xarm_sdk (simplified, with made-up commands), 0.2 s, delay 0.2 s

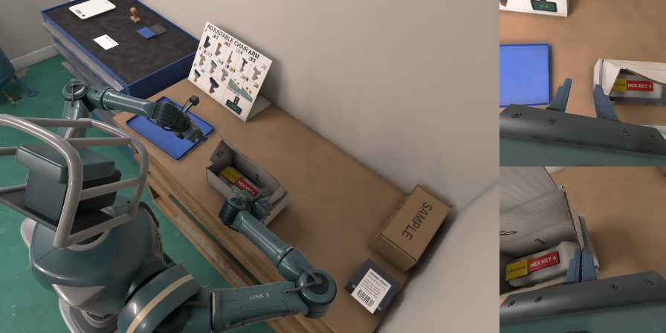R 481 -123 941, 73 -2 -68, -6 -100 -4, 2. L 488 209 1015, 55 -1 -83, -12 -99 -7, 39. Base. Camera 43 -411 1845, 46 38 -80, 70 -71 5
right.set_servo_cartesian([480.9, -123.0, 940.7, -176.5, -46.9, -6.1])
right.set_gripper_position(13)
left.set_servo_cartesian([487.9, 209.4, 1015.4, -175.1, -33.3, -9.6])
left.set_gripper_position(300)
base.move(0.0, 0.0, 0.0)

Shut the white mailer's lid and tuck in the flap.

right.set_servo_cartesian([480.6, -124.6, 939.4, -176.8, -47.1, -5.2])
right.set_gripper_position(1)
left.set_servo_cartesian([515.4, 215.7, 1053.9, -163.2, -23.8, -42.1])
left.set_gripper_position(436)
base.move(0.0, -0.1, 0.0)
